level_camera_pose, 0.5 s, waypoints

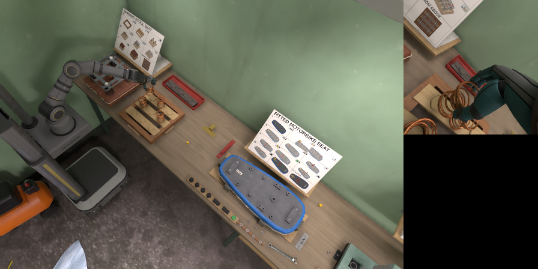R -254 1321 1121, 0 100 0, 67 0 74, 47, tips 12 6 105, 18 65 105, 4 65 105. Base. Camera 1515, 6 86 50, 100 -7 0
R437830530500600500567500574047t500500500i500500500m500500500 B500500500

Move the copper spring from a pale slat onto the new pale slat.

R429828500500600500567500574032t501516499i499489498m500494499
